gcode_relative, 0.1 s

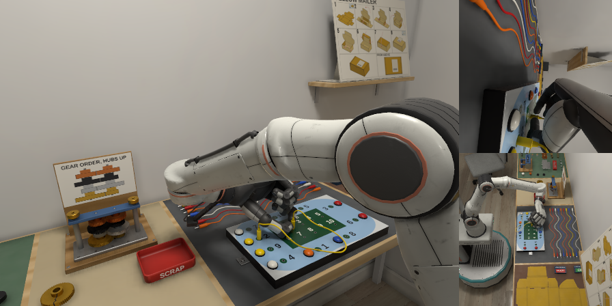R 535 -101 35, -63 -53 -56, 57 -81 12, 1, tips 24 50 154, 26 83 156, 9 62 102, -14 58 88, -30 57 80. Base. Camera 91 312 419, 84 -45 -31, -48 -88 -3

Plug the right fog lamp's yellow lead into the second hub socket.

G91 G1 X2.4 Y2.2 Z3.5 A0.5 B-0.5 C0.5 S7.8
M100 (thumb) 0.5 -1.2 0.5
M100 (index) 0.0 -1.1 0.3
M100 (ring) 0.0 -1.8 -1.4
M100 (little) -0.1 1.0 2.0
